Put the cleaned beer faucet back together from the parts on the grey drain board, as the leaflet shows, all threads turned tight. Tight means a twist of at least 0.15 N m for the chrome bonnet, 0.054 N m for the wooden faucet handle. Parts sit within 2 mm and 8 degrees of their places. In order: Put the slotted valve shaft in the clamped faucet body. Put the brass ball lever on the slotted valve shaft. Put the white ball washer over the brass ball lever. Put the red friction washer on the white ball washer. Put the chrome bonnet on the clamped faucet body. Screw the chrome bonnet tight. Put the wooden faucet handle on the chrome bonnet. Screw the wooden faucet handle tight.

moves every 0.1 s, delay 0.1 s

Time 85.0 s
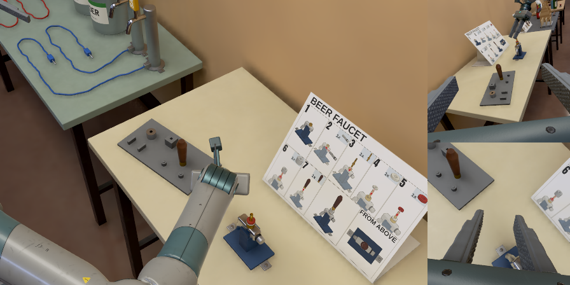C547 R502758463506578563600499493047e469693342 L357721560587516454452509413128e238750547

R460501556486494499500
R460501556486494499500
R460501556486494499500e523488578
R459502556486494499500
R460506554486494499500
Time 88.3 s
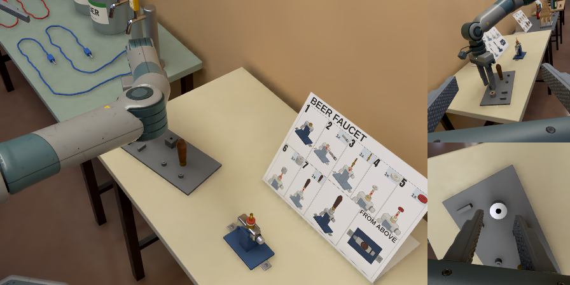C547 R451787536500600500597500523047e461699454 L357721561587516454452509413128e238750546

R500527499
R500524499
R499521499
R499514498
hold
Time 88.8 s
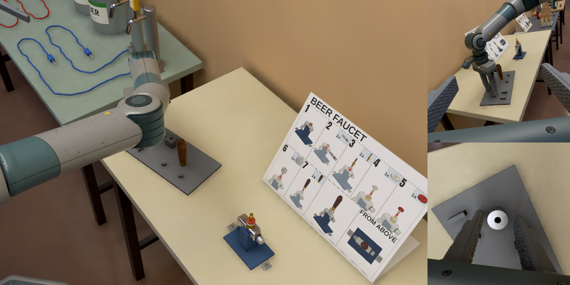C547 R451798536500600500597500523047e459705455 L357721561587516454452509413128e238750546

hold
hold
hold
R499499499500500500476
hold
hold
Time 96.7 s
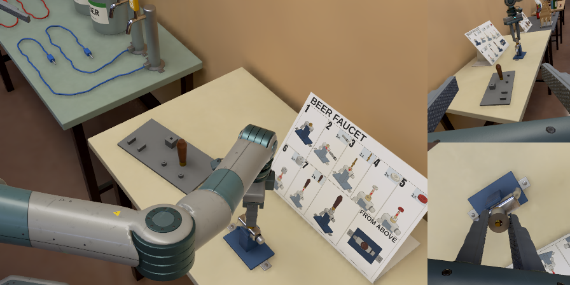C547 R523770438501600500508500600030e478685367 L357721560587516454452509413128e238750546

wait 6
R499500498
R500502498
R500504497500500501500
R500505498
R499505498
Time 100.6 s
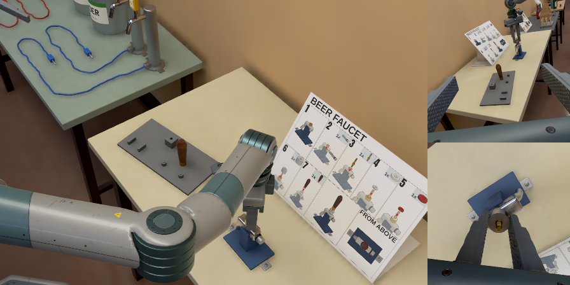C547 R523774438501600500508500600030e479687367 L357721560587516454452509413128e238750546

hold
R499501499500522500500
R499501499500544500500
R499501499500562500500
R499501500500568500500e501499504
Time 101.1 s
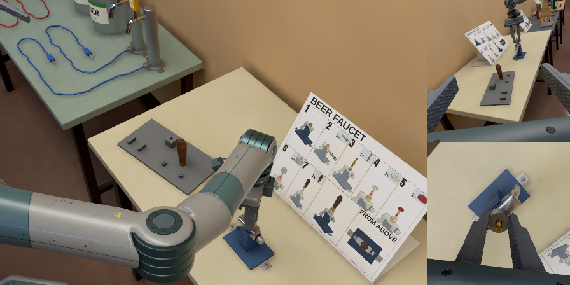C547 R523774438501600500545500590030e479688367 L357721560587516454452509413128e238750546

R499501500500570500500
R499501500500570500500
R499501500501570500500
R499501500501570500500e501499502
R499501500501570500500
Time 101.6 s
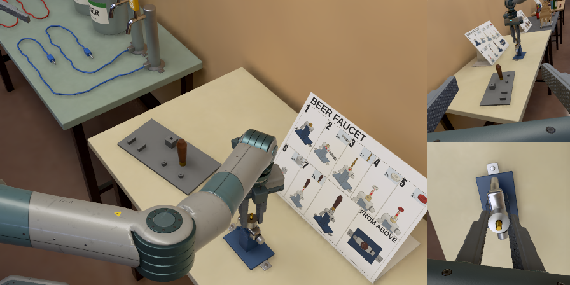C547 R523774438500600499599500511030e479687368 L357721560587516454452509413128e238749546

R499501500501570500500
R499501500501569500500
R499501500501569500500e500498502 Le501500502
R500501500501570500500
R500501500501570500500
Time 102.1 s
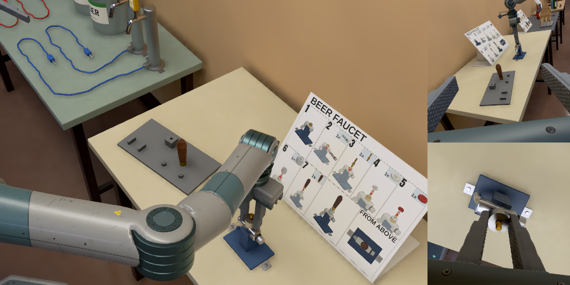C547 R523774438500600500563500422030e479686368 L357721560587516454452509413128e238749546

R500501500501570500500
R500501500501570500500
R500501500501570499500e500498502
R500501500501570499500
R500501500501570499500
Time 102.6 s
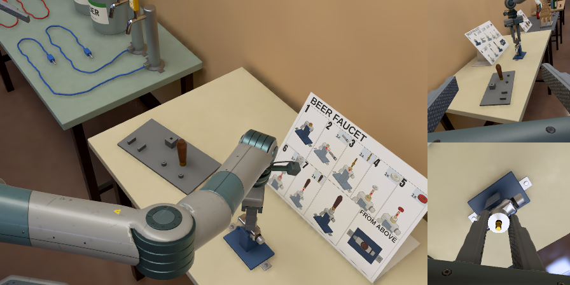C547 R523774438500600500468500405030e479686368 L357721560587516454452509413128e238750547

R500501500501570500500
R500501500501570500500
R500501500501570500500e501497504
R500501500501570499500
R500501500500566499500
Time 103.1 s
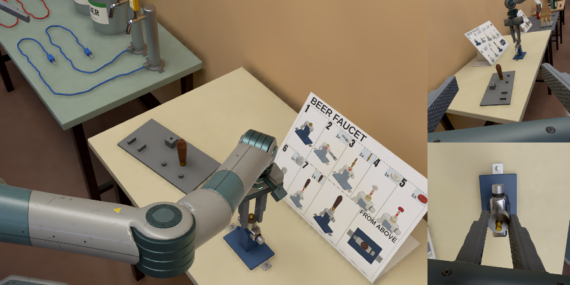C547 R523774438500600500403500476030e479685368 L357721560587516454452509413128e238750547

R500501500500548499500
hold
hold
hold
hold
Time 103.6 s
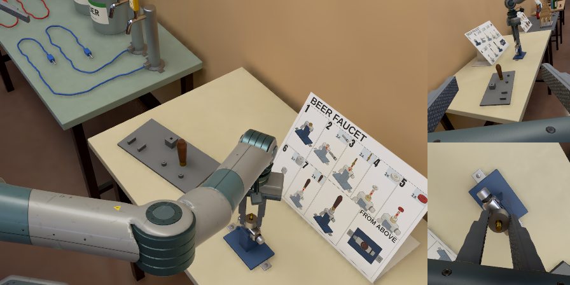C547 R523774438500600500402500518030e479684369 L357721560587516454452509413128e238750546

R500499499500500500500
hold
hold
hold
R499499499
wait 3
R499499499500496500510
R500500499500478500509
R500501500500456500500
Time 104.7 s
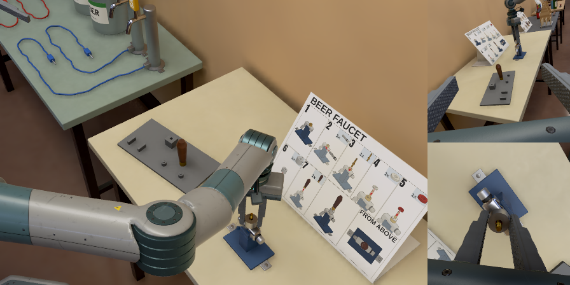C547 R523774438500600500401500511039e479684368 L357721560587516454452509413128e238750546

R500501500500439500500
R499500500500432500500
R499499499500430500500e500501501
R499499499500429500500
R499499499500429500500
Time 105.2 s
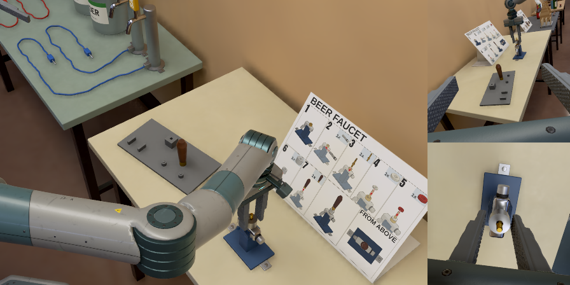C547 R523775438500600500432500427039e479686368 L357721560587516454452509413128e238750546

R499499499500429500500
R499499499500430500500
R499499499500430500500e499502501
R499500499500429500500
R499500499500429500500
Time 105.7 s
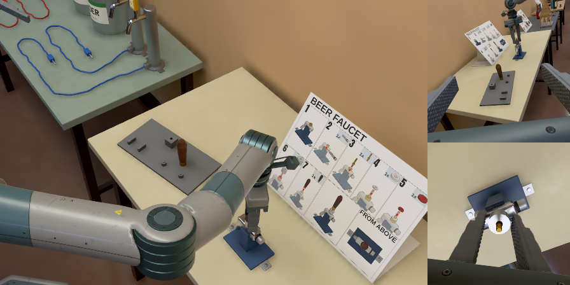C547 R523775438500600500528500404039e479687368 L357721560587516454452509413128e238750546

R499499499500429500500e501501502
R499499499500430500500
R499499499500430500500
R499499499500430500500
R500499499500429500500e501501502
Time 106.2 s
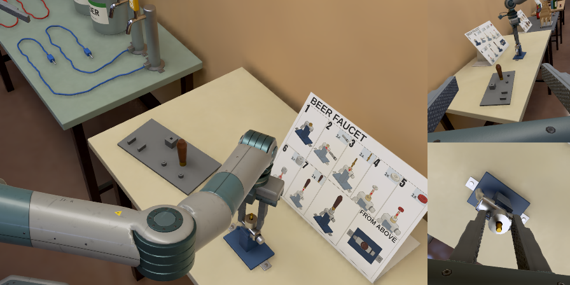C547 R523775438500600500596500473039e479687368 L357721560587516454452509413128e238750546

R500499499500429500500
R500499499500429500500
R499499499500430500500
R499499499499430500500e501500503
R499499499499430500500
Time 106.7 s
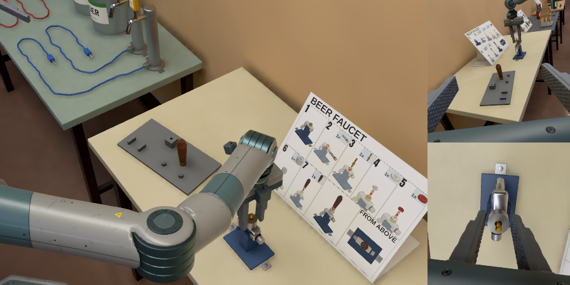C547 R523775438500600500573500568039e479688367 L357721560587516454452509413128e238750546

R500499500499429500500
R500499499500429500500
R499499499500429500500
R499499499500429500500e501500502
R499499499499430500500
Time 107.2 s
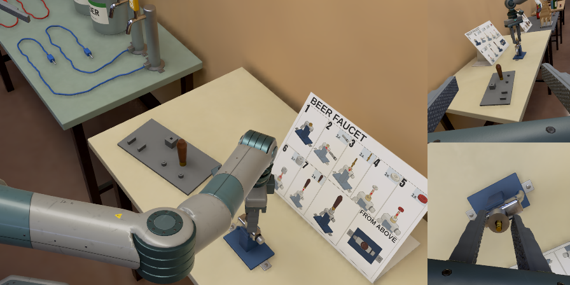C547 R523775438500600500479500598039e479688367 L357721560587516454452509413128e238750546

R499499500499433500500
R499499500500452500500
R499499500500474500500
hold
hold
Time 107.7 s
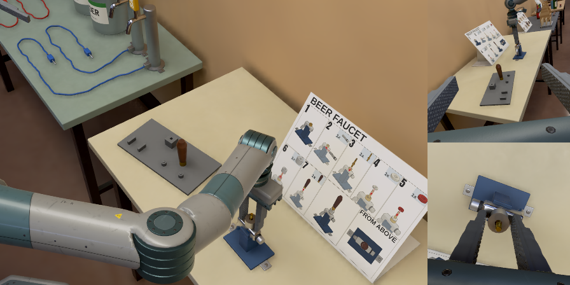C547 R523775438500600500426500567039e479688367 L357721560587516454452509413128e238750546

hold
hold
R499499499500523500484
R499500499500546500500
R499500499501564500500e501498502
R499500499501569500500
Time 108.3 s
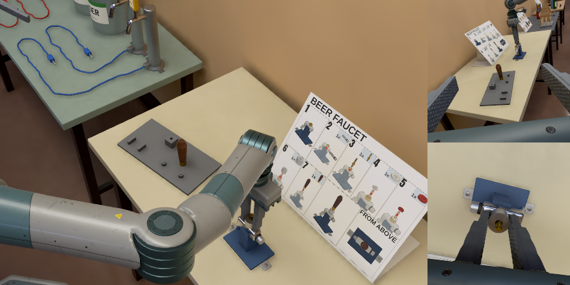C547 R523775438500600500449501586030e479688368 L357721560587516454452509413128e238750546

R499500499501570500500
R499500499500570500490
R499500500501570500500
R499500500501571500500e502498504
R499500500501571500500
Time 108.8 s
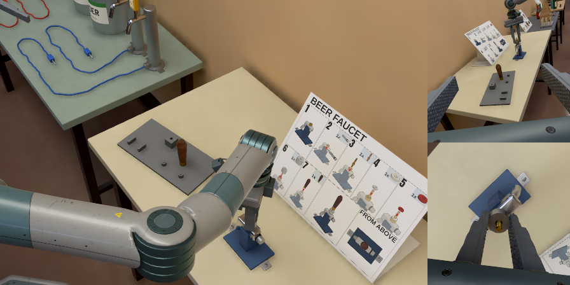C547 R523775438500600499546501589030e479688368 L357721560587516454452509413128e238750547

R499500500501571500500
R499500500501571499500
R499500500501571499500
R499500500501570499500
R499500501501570499500e501499502
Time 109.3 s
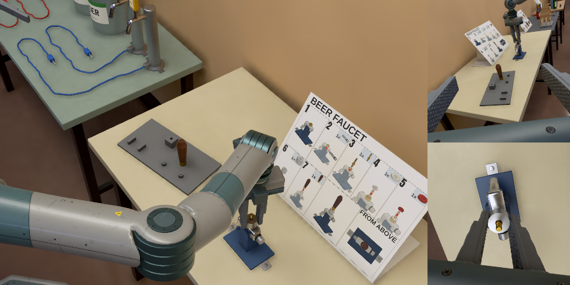C547 R523775438500600499600500507030e479688368 L357721560587516454452509413128e238750546

R500500501501570499500
R500500501500571499500
R500500501500571499500
R500500500500571499500e501498502
R500500500501571499500
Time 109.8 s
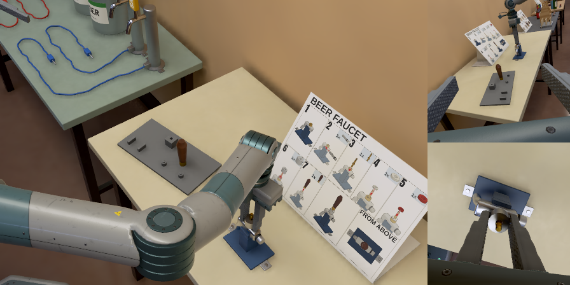C547 R522775438499600500558500418030e479687368 L357721560587516454452509413128e238749546

R500500500500571499500
R501500500500570499500
R501500500500570499500e501497503 Le501500502
R501500500501570499500
R501500500501571499500
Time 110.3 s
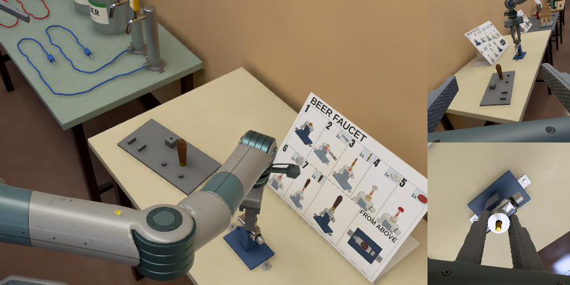C547 R522775438500600500461500408030e479686368 L357721560587516454452509413128e238749546

R501500499501571499500
R500500499501571499500e500498501
R500500499501571499500
R500500499501567499500
R500500499500548500500
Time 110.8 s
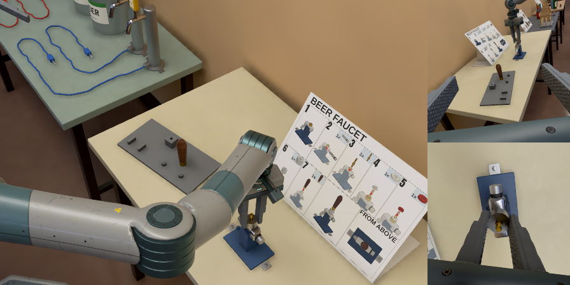C547 R523775438500600500401500486030e479685368 L357721560587516454452509413128e238750546

R500499499500526500500
hold
hold
hold
hold
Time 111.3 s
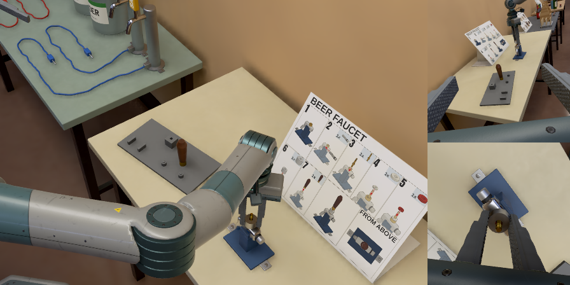C547 R523775438500600500402500518030e479685368 L357721560587516454452509413128e238750546

R500499499500479500510
R500499499500457500500
R499500499500440500500e500500502
R499499499500435500500
R499499499500435500500
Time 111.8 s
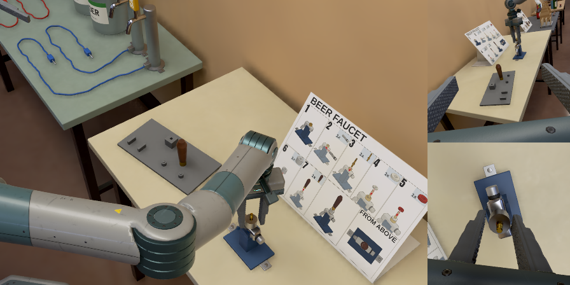C547 R523775438500600500407500463040e479686368 L357721560587516454452509413128e238750546

R499499500500434500500
R499500499500434500500
R499499499500434500500
R499499499500434500500e500500502 Le501499502
R499499499500434500500
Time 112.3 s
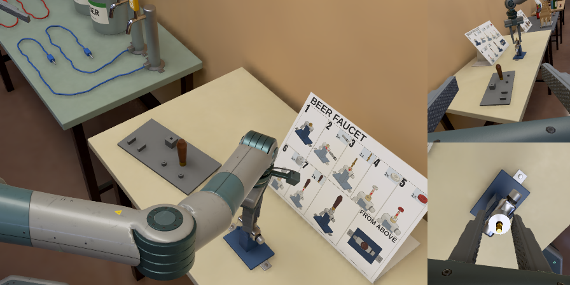C547 R523775438500600500477500403040e479687368 L357721560587516454452509413128e238750546

R499499500500434499500
R499499499500434499500
R499500499500434500500
R499499499500434500500
R500499499500434500500e501500503
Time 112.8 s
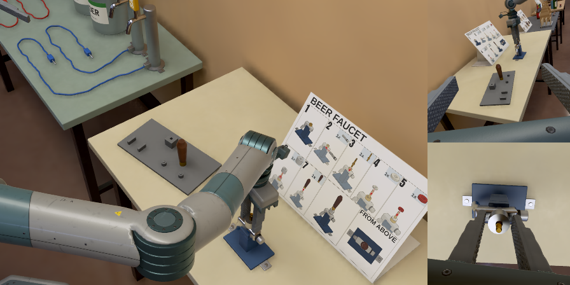C547 R523775438500600500566500425040e479688368 L357721560587516454452509413128e238749546

R500499499500434500500
R499499499500435500500
R499499499500435500500
R499499499500434500500
R500499499499434500500e501500503
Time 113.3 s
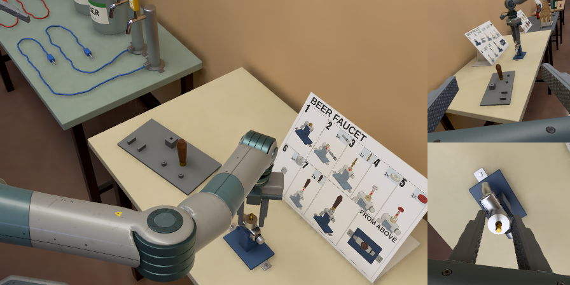C547 R523775438500600500599500511040e479688368 L357721560587516454452509413128e238749546

R499499499499434500500
R499499500500434500500
R499499500500434500500
R499499499500434500500
R499499499500434500500e501498502
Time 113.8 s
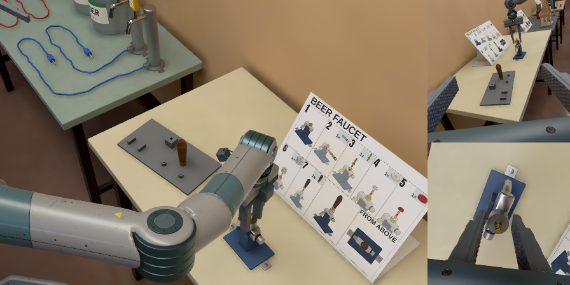C547 R523775438500600500548500587040e479688368 L357721560587516454452509413128e238750547

R499499499500434500500
R500499499500434500500
R500499499499434500500
R500499499499434500500
R499499500500438500500
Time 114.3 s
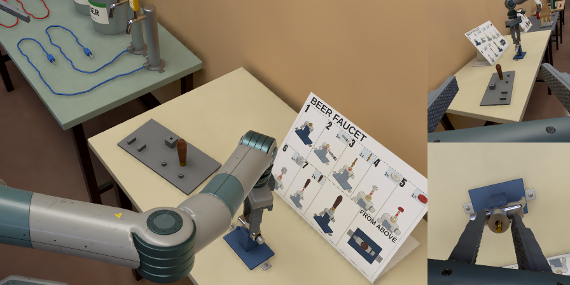C547 R523775438500600500456500590040e479688368 L357721560587516454452509413128e238750547

R499499500500456500500
R499499499500476500500
hold
R499500499
hold
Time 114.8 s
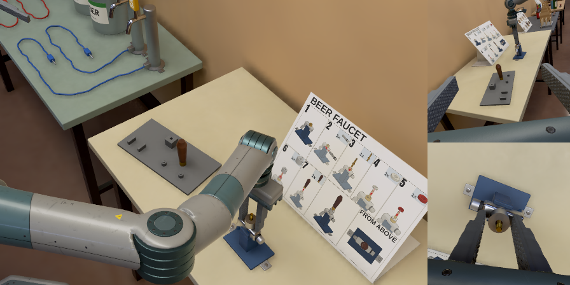C547 R523775438500600500425500566040e479689368 L357721560587516454452509413128e238750546

hold
hold
R499499499500521500483e501496503
R499499499500543500500
R499499499500560499500
R499499499500565499500
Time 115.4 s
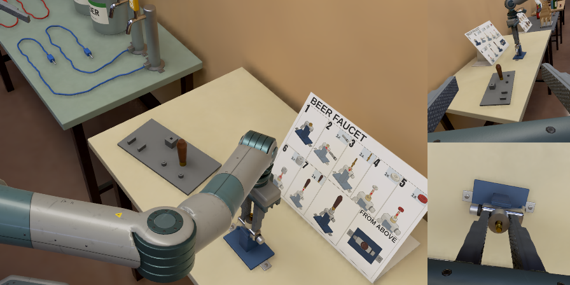C547 R523775438500600500454500589030e479688368 L357721560587516454452509413128e238750547

R499499499500565499500
R499499499501566500490
R499499500501566500500e501498503
R499499500501566500500
R499499500501566500500
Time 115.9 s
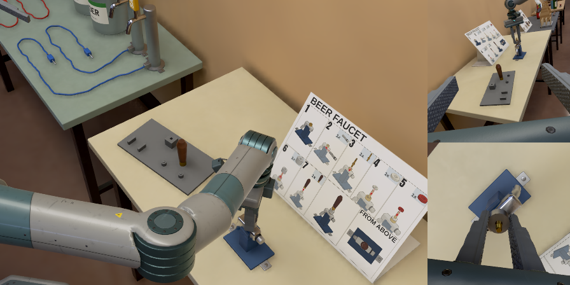C547 R523775438500600499546501589030e479688368 L357721560587516454452509413128e238750546

R499499500501566499500
R499499500501566499500
R499499500501566499500
R499499500501566499500e501498501
R499499500501566499500
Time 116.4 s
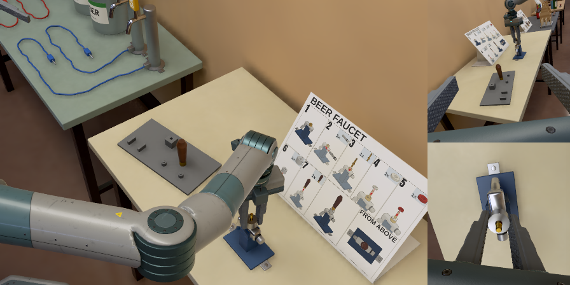C547 R523775438500600499599501513030e479688368 L357721560587516454452509413128e238750546

R500499500501566499500
R500499500501566499500
R500499500500566499500
R500499500500566499500e501498502
R500499500500566499500
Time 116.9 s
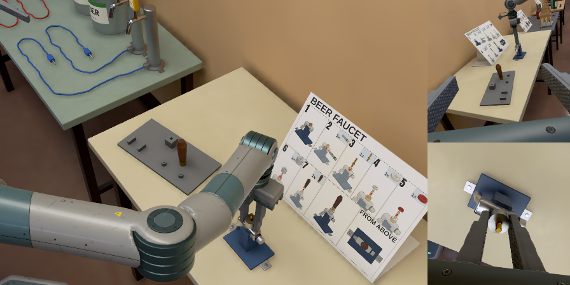C547 R522776438499600500568500427030e479688368 L357721560587516454452509413128e238750546

R500499500500566499500
R500499500500566499500
R500499500500566499500e500497502 Le501501501
R500499500500566499500
R500499500500566499500
